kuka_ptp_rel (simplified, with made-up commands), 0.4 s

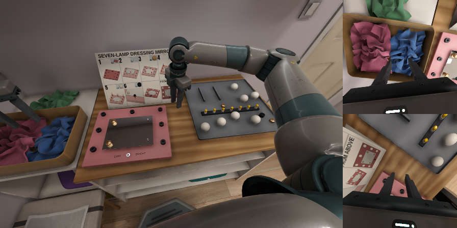R joints 84 42 -81 111 -93 95 -37, 570 -202 105, 1 1 -100, -97 -26 -1, 37. L joints 83 57 -71 96 87 -103 44, 611 412 156, 0 0 -100, 12 -99 0, 60. Torso joints 647. Base. Head -19 49. Camera 129 -24 568, 62 -21 -76, -33 -95 0

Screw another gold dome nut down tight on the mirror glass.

R: PTP_REL {A1 -0.63, A2 9.05, A3 0.77, A4 0.94, A5 0.30, A6 -0.23, A7 -24.85}
